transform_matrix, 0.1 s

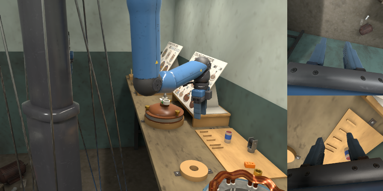R 425 -325 114, 1 -7 -100, 100 -9 1, 51. L 348 458 217, 19 18 -97, -67 74 0, 40. Base. Camera -520 -591 515, 81 49 -32, 52 -85 2
right matrix: 0.090 0.996 0.006 0.425 0.993 -0.089 -0.072 -0.325 -0.071 0.012 -0.997 0.114; gripper: 0.051
left matrix: -0.715 -0.674 0.186 0.348 -0.651 0.739 0.176 0.458 -0.256 0.005 -0.967 0.217; gripper: 0.040
base: 0.000 0.000 0.000

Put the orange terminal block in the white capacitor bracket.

right matrix: 0.318 0.948 -0.011 0.399 0.946 -0.319 -0.060 -0.379 -0.060 0.009 -0.998 0.102
left matrix: -0.715 -0.674 0.185 0.348 -0.651 0.738 0.177 0.458 -0.256 0.006 -0.967 0.217
